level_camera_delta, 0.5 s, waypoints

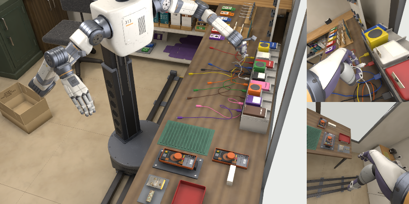R -343 865 983, 0 100 0, 67 0 -74, 96, tips 15 -12 123, 21 106 124, 4 106 125, -13 107 122, -28 104 102. L 498 1141 1684, 26 97 -4, -31 4 -95, 2, tips 18 -34 107, 20 -57 108, 6 -45 63, -10 -43 56, -22 -42 51. Base. Camera 1237, -4 66 75, 100 6 0

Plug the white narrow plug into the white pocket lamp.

R500500500 L515500494500499500498t501488494i501511494m500500500r500500500l500500500
